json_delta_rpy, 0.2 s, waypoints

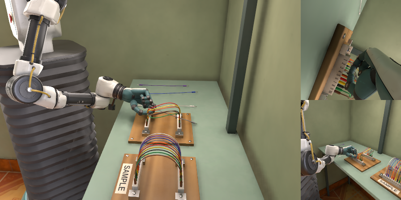R 246 -457 45, -8 -95 -30, 100 -9 0, 0, tips 18 37 105, 19 52 108, 7 45 63, -10 43 56, -22 42 51. Base. Camera -226 -1154 513, 51 74 -44, 82 -57 -1

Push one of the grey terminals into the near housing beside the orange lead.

{"arm": {"position": {"x": 0.5, "y": 1.2, "z": -2.3}, "rotation": {"roll": 0.6, "pitch": -0.1, "yaw": 0.0}, "thumb": {"thumb_x": 3.5, "thumb_y": 21.0, "thumb_z": -13.0}, "index": {"index_x": 5.1, "index_y": -19.5, "index_z": -17.0}, "middle": {"middle_x": 0.0, "middle_y": 0.0, "middle_z": 0.1}, "ring": {"ring_x": -0.1, "ring_y": 0.0, "ring_z": -0.1}, "little": {"little_x": -0.1, "little_y": -0.1, "little_z": 0.2}}}
